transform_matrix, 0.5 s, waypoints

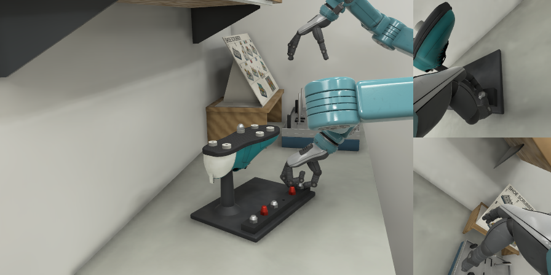R 532 -196 353, 0 0 -100, 100 0 0, 96, tips 15 -12 123, 21 106 124, 4 106 125. L 456 156 26, 0 0 -100, -93 -38 0, 5, tips 18 -32 106, 18 -61 108, 7 -43 68. Base. Camera 197 1125 470, 47 -84 -28, -88 -48 -5
right matrix: 0.000 1.000 -0.001 0.532 1.000 0.000 0.000 -0.196 0.000 -0.001 -1.000 0.353; gripper: 0.096; thumb: 0.015 -0.012 0.123; index: 0.021 0.106 0.124; middle: 0.004 0.106 0.125
left matrix: 0.377 -0.926 -0.004 0.456 -0.926 -0.377 0.001 0.156 -0.002 0.003 -1.000 0.026; gripper: 0.005; thumb: 0.018 -0.032 0.106; index: 0.018 -0.061 0.108; middle: 0.007 -0.043 0.068
base: 0.000 0.000 0.000

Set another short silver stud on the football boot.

right matrix: 0.000 1.000 -0.001 0.532 1.000 0.000 0.001 -0.196 0.001 -0.001 -1.000 0.353
left matrix: 0.553 -0.833 -0.001 0.439 -0.833 -0.553 0.000 0.168 -0.001 0.001 -1.000 0.142; gripper: 0.003; thumb: 0.018 -0.034 0.105; index: 0.018 -0.057 0.106; middle: 0.007 -0.044 0.066
